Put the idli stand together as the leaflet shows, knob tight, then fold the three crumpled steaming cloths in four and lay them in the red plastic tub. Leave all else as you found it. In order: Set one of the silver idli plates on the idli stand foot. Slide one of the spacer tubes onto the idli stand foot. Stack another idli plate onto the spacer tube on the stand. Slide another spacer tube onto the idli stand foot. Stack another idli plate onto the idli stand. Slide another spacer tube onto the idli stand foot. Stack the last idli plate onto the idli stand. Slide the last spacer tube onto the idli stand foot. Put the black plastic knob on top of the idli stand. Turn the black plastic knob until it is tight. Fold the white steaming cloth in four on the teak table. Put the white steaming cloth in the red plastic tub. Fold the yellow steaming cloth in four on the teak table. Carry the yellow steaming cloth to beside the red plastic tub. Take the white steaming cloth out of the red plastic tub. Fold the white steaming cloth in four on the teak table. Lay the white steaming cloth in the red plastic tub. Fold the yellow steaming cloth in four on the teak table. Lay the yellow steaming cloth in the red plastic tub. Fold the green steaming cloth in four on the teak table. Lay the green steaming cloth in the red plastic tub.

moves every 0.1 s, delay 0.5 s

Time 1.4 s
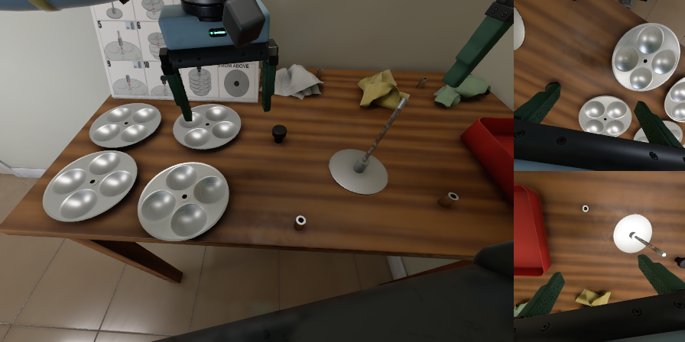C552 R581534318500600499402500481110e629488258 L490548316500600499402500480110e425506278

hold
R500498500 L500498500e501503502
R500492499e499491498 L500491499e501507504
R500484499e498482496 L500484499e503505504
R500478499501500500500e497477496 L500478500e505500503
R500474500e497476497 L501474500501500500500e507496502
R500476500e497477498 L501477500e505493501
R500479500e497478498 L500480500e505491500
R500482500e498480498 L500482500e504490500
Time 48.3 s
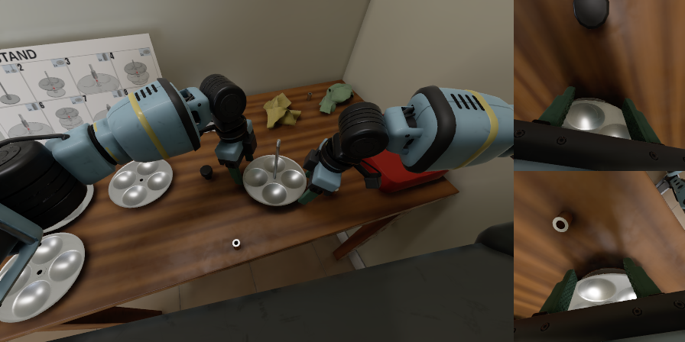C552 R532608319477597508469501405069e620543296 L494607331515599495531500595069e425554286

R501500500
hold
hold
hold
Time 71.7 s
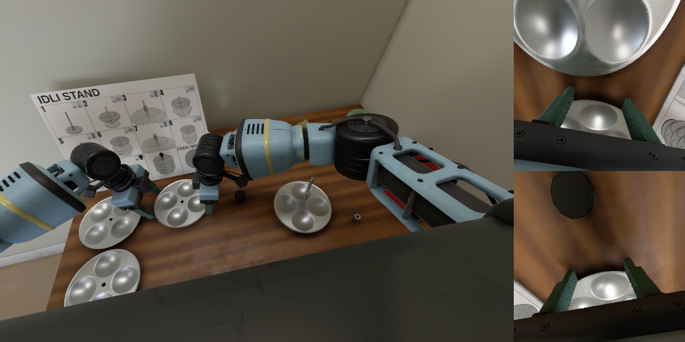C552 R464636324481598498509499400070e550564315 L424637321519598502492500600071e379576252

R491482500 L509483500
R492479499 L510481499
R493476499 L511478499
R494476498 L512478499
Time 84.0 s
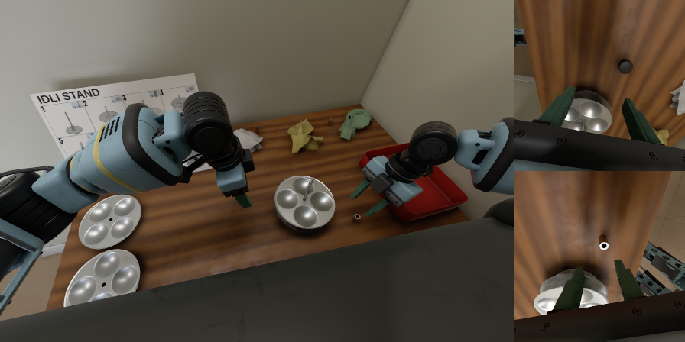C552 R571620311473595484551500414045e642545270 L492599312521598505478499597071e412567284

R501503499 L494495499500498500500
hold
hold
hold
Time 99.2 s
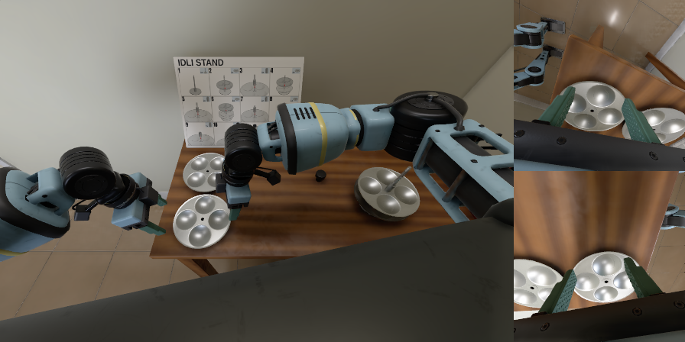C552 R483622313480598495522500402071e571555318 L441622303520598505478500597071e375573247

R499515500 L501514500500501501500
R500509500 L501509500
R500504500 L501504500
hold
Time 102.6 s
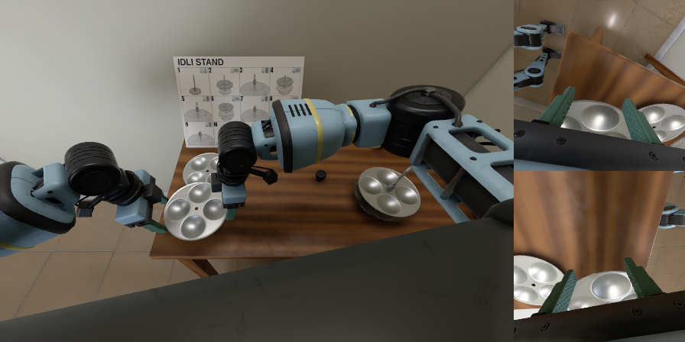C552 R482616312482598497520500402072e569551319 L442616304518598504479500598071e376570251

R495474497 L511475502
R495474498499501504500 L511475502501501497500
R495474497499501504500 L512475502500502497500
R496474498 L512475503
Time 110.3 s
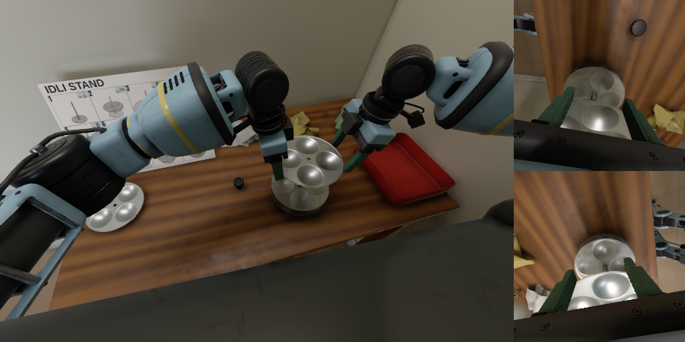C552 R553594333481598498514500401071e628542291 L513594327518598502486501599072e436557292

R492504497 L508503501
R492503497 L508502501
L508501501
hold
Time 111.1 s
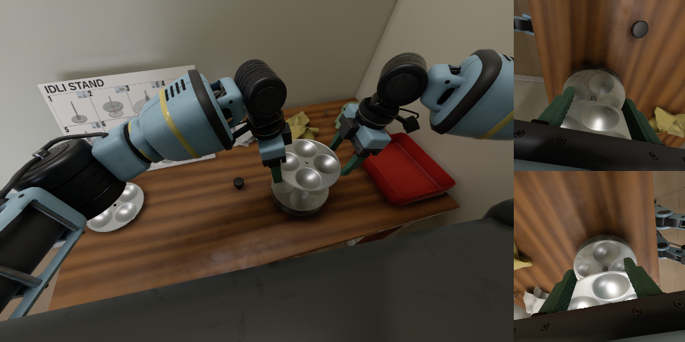C552 R552597333481598498514500401071e628543292 L513597327519598502486501599072e435559292

R492503496 L508502501
R492508497 L508507501
R492512497 L508511501
R492515497 L508513501
R492515497 L507514501
R492516497e498503502 L507516501
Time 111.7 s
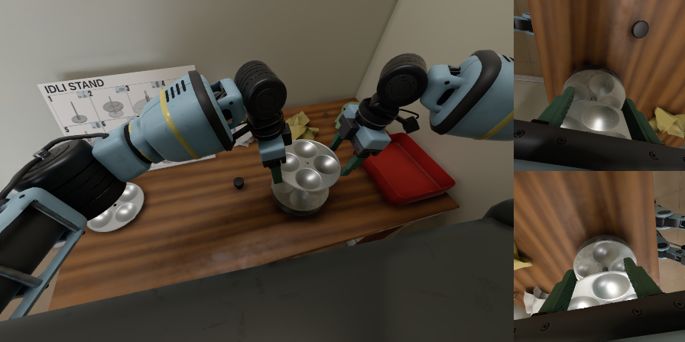C552 R553598333481598498514500401071e628543292 L513598327519598502486501599072e435559292

R492516497 L507515501
R492516497 L508515501
R492516497 L508515501
R492515497 L508514501
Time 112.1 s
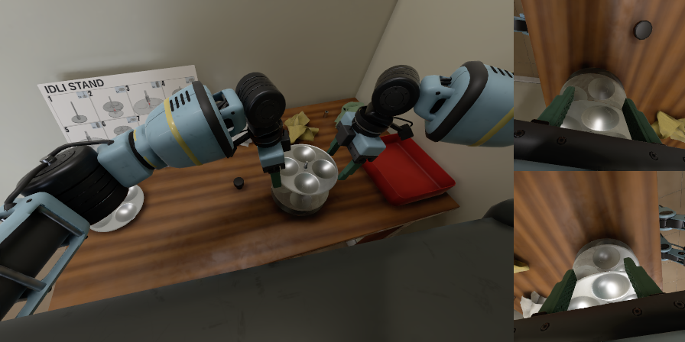C552 R553604333481598498514500401071e628545291 L513604327519598502486501599072e435562291

R492512497 L508510501
R492508497 L508506501
L508502501
hold
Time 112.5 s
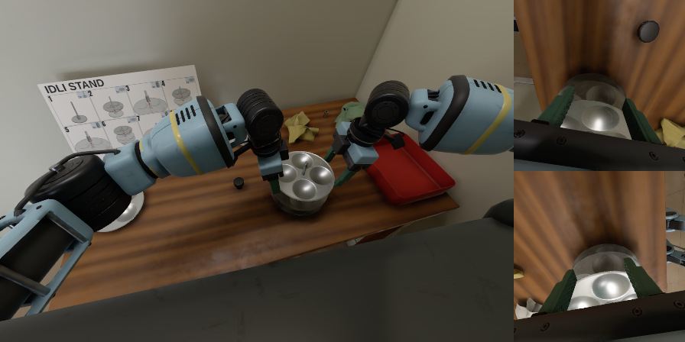C552 R553611333481598498514500401071e627547292 L513611327519598502486501599072e435566290

hold
R493500497 L506499500
R495500497 L505499500
R497500497 L503499500
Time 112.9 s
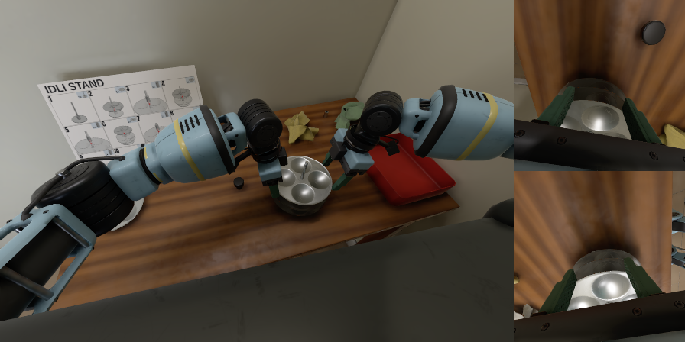C552 R553615333481598498514500401071e627549292 L513615327519598502486501599072e435568289

R500500498 L500499500
R502500499500499501500 L498499500
R504500500 L496499500
R506500500 L494500500
R506501501 L494500499
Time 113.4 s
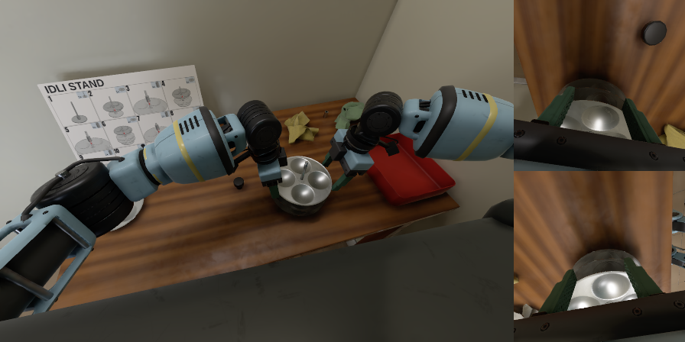C552 R553615333480598497514500401071e628549292 L513615326519598502485501599072e435568289

R504501501 L496500499
R503500500 L497501500
hold
hold
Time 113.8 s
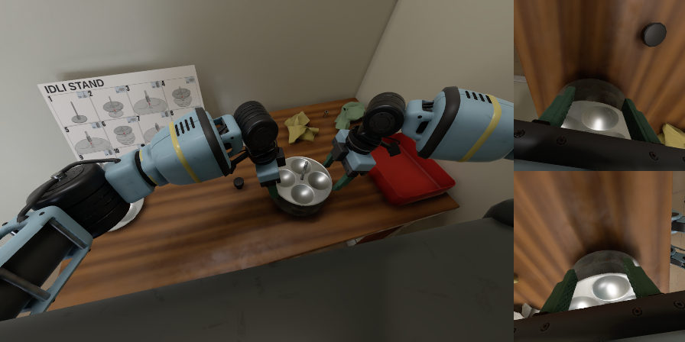C552 R554615333479598497515500401069e629548290 L511615326521598503484500599071e432569288

hold
R505491502500502501497 L494491499
R510482505499505502491 L488482497
R512476507499507502500 L482476496
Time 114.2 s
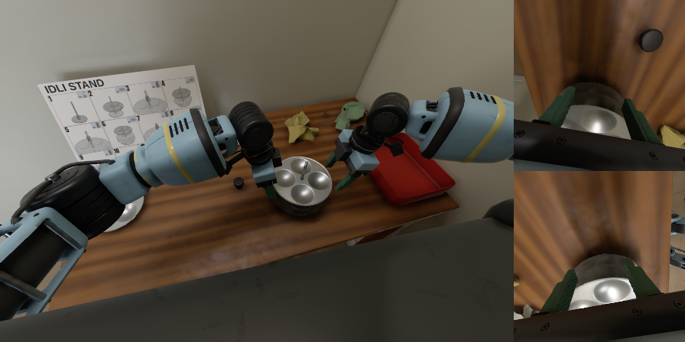C552 R555615333479598497515500401069e629548290 L510615326521598503484500599071e431569288

R513475507500509502497 L478475495e478487500
R511475509500511503500 L474475495500499500500
R509477510501513504497 L473477493500498500500
R506479511501514504500 L473479492499498500500
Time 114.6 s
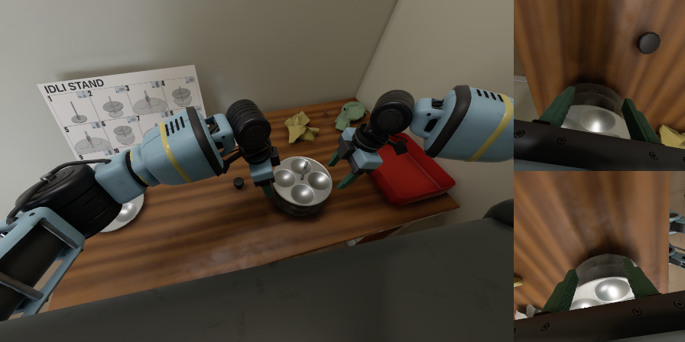C552 R558611334478597497511500401060e631547288 L507611326521598504484500599071e428568288

R505480513501515503497 L472480492499498500500
R502481516501515503500 L471481492500497501500
R500483517500514503500e499493502 L471483492500497501500
R498485518500514504500 L470486491499498500500
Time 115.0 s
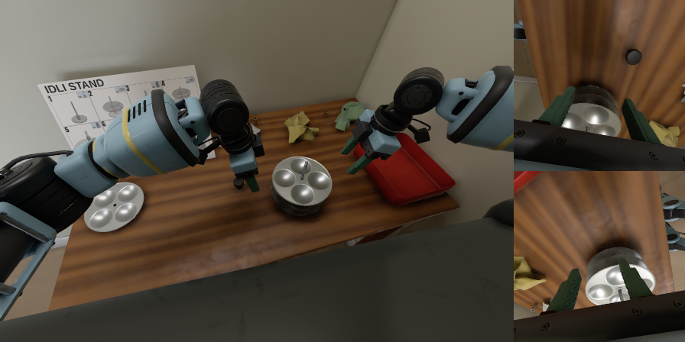C552 R562601338473596502495500400054e634544284 L496600323521598504483499598071e418563287

R496487520501514504495 L470488491499498500500
R495491519501512503500 L473492490500498500500
R495493517501511502500 L476494491500498500500
R495496513501509502500 L481497493
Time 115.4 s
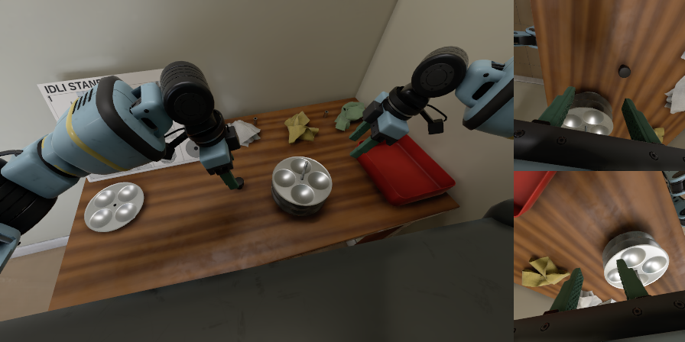C552 R564593344470595509473501404051e634542283 L484592320520598505479499598071e407560284

R495498510501506502500 L486498495
R497500506 L493499498500499500500
R499501501500501500500
L500500500
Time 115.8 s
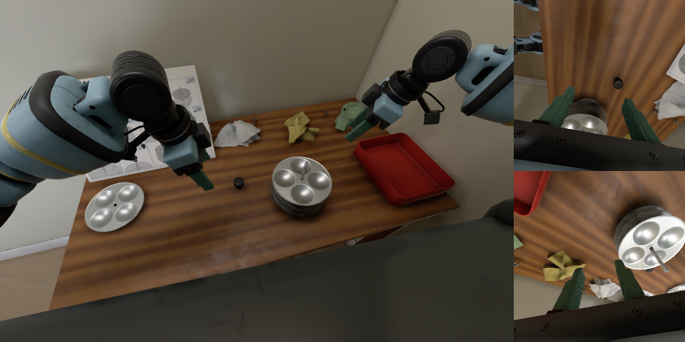C552 R562588352468593516455500411046e632541287 L472588315520598506476500597071e396559278

hold
R500500500
hold
B503498505
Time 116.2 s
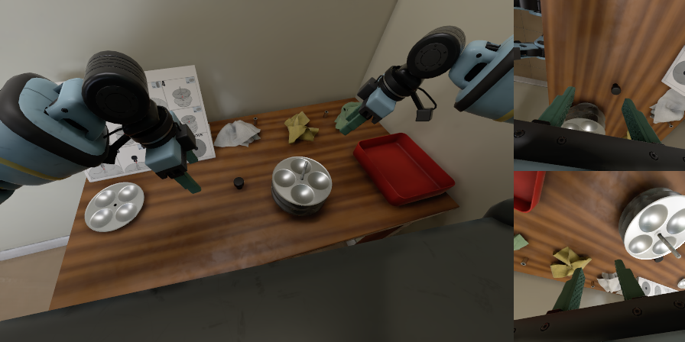C552 R560588355467593519449500414046e631541288 L468588314520598506475500597071e393559276

B513492518
B525484536
B536478551
B542475559
B542474559
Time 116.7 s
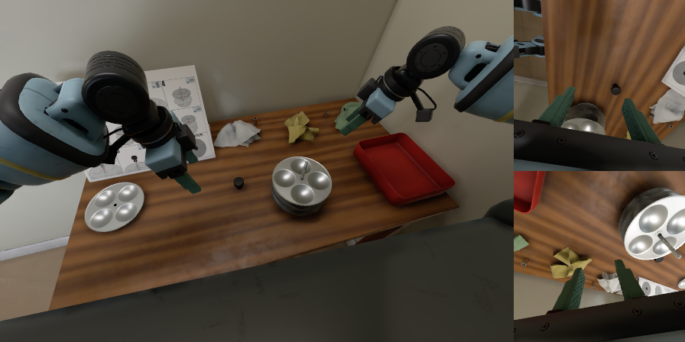C552 R560588355467593519449500414046e631541289 L468588314520598506475500597071e393559276

R499499500 B536478551
B525484537
B512492518
hold
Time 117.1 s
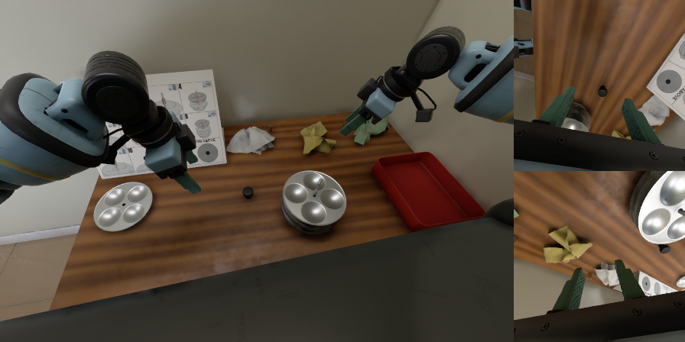C552 R560588355467593519449500414046e631541288 L468588314520598506474500597071e393559275

hold
hold
hold
hold
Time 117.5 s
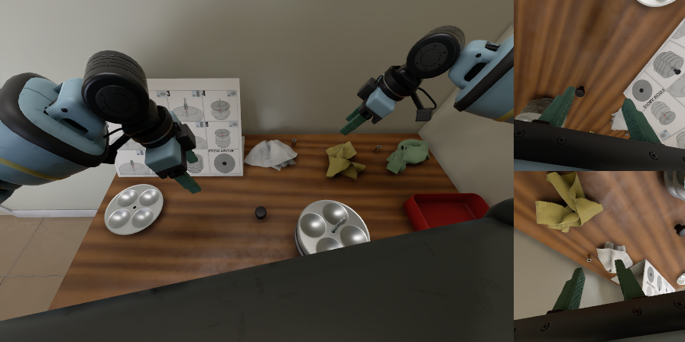C552 R560588355467593518449499414046e631541287 L468588314520598505475500597071e393559274

hold
hold
hold
hold
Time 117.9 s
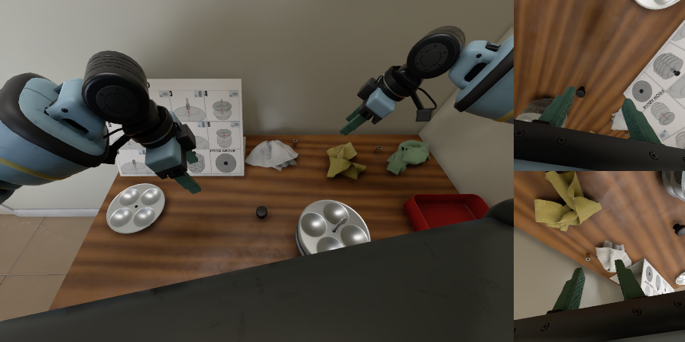C552 R560588355467593519449500414046e631541288 L468588314520598506475500597071e393559276

R494504507501503501500
R488508514501506501497
R484512520502508501500
R481515523503511502500
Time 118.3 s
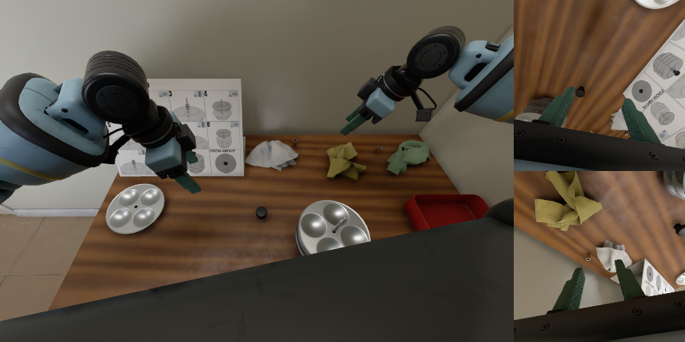C552 R560588355467593519449500414046e631541288 L468588314520598506475500597071e393559276

R480518524502512503500
R481520524503512503500
R482522523503512503500
R483523522503512503497
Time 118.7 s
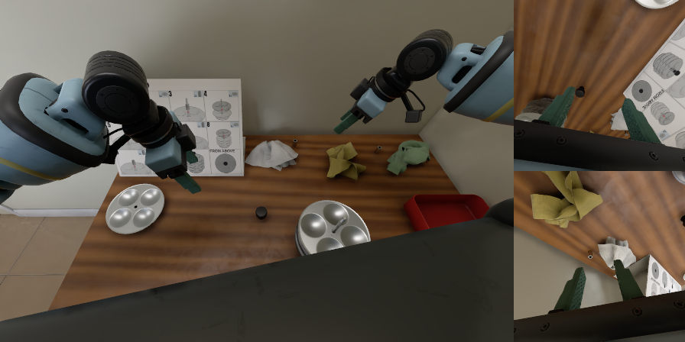C552 R556591361468592523443500418043e628543292 L468588314520598506475500597071e393559276

R484524521503513502500e482509513
R485525521503513502500e481509513
R487526519503511502500
R489528517503510502497
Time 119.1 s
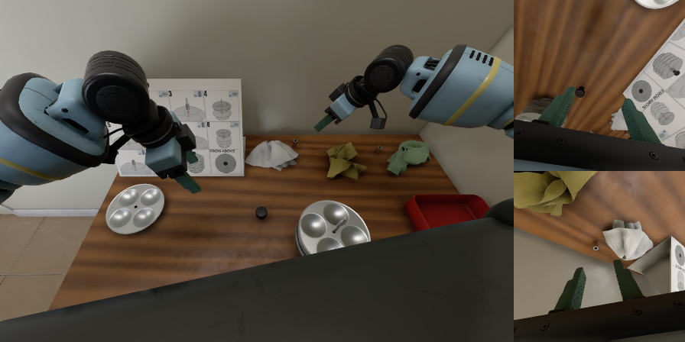C552 R547600371469589532429500430043e620547299 L468588314520598506475500597071e393559276

R491526515503508502500
R493524511502506501500
R495519508502505500500
R497514506
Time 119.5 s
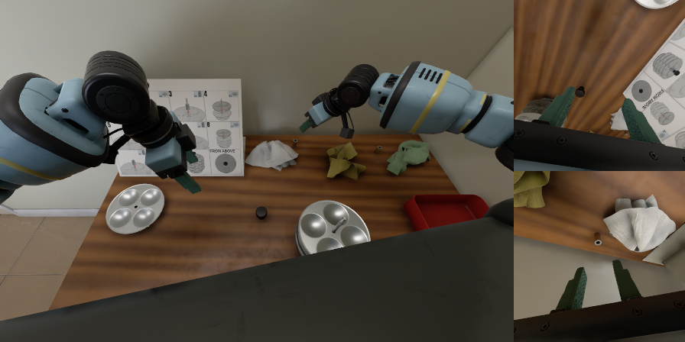C552 R540611380473587541417500444040e612552305 L468588314520598506475500597071e393559276

R499508503501502501500
R500502501
R500500500500500500500
hold
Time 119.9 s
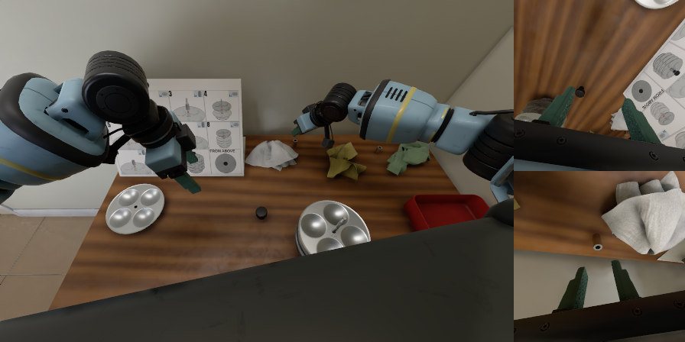C552 R537622385476585546412500453037e605558307 L468588314520598506475500597071e393559276

hold
R500503500
R500506499500500500497
R499510499
R499512499
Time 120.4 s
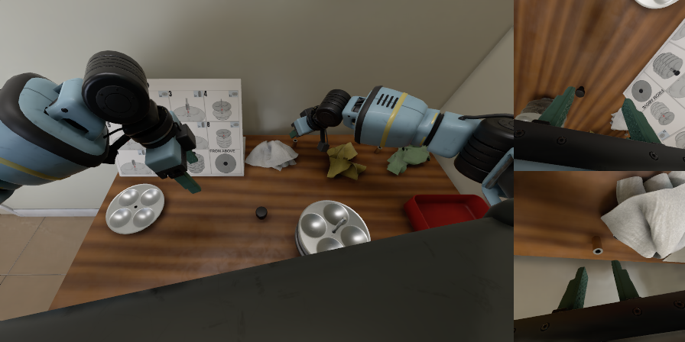C552 R536623386476585547411500455037e604559308 L468588314520598506475500597071e393559276

R499513499
R499512500
R499513499500500500495e496502501
R499512499500500500496e497502501
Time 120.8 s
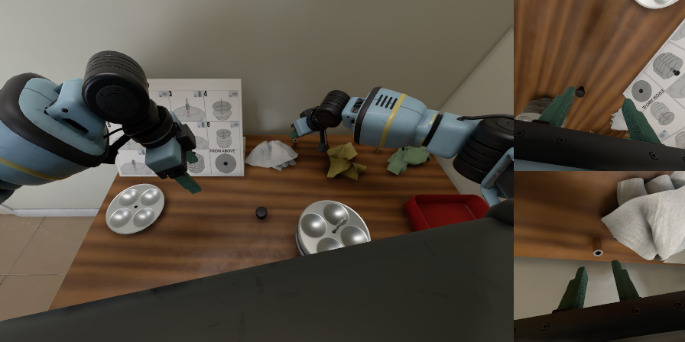C552 R536625386476585547411500455037e604561307 L468588314520598506475500597071e393559276

R499508500
R499507499
hold
R500501500
